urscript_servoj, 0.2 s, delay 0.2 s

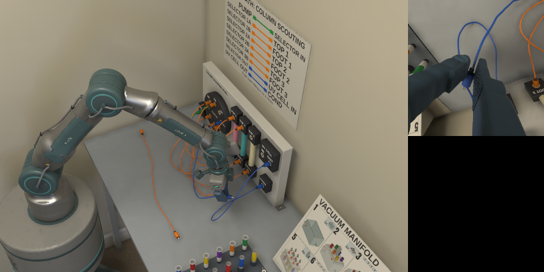R joints 37 33 98 5 41 10, 517 -346 145, 14 -4 -99, 76 65 8, 11. Torso joints 161. Base. Camera -201 -1169 1451, 44 58 -69, 79 -61 0
servoj([0.6409, 0.5674, 1.7180, 0.0844, 0.7176, 0.1706])
rq_move(225)
set_torso([0.161])
set_base([0.000, 0.000, 0.0000])

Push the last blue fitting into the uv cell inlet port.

servoj([0.5790, 0.5944, 1.5432, 0.0352, 0.9195, -0.0343])
rq_move(251)
set_base([0.000, 0.000, 0.0001])
